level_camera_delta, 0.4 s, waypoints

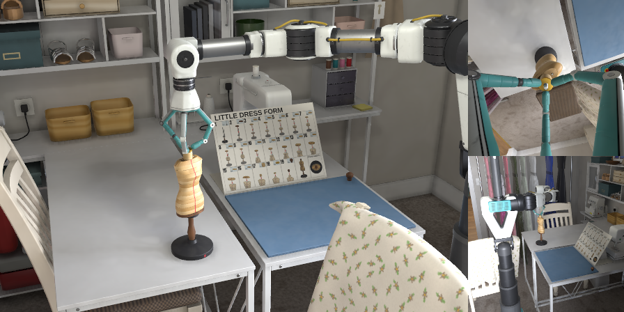R -141 628 1481, 0 100 0, 85 0 -53, 21, tips 0 -16 166, 15 8 167, -15 8 168. Base. Camera 1698, -1 39 92, 100 1 0

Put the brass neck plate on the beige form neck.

R500500500500500500504t500498500i502501500m498501500 B500500500
